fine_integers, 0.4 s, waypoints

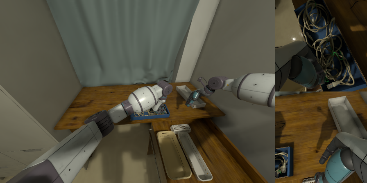R 717 -405 237, -26 52 -81, 83 -31 -47, 13, tips 21 34 153, 23 81 155, 8 54 93. L 706 -206 163, 10 -57 -82, 24 -78 57, 0, tips 18 -50 154, 25 -62 154, 9 -56 78. Base. Head 0 36. Camera 173 0 750, 81 0 -58, 0 -100 0
71707,-40494,23729,-21422,-13273,-720,1309,2087,3440,15294,2297,8150,15455,840,5429,9331,70579,-20639,16271,25051,3496,300,0,1826,-4964,15375,2541,-6192,15424,879,-5586,7835,0,0,0,17,6205

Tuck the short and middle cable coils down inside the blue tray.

71682,-40519,23733,-21424,-13274,-719,1361,2096,3424,15297,2259,8220,15487,832,5424,9336,70487,-20637,15895,25105,2725,547,0,2177,-4320,15270,2389,-7409,15478,879,-5424,8758,5,5,4,17,6198
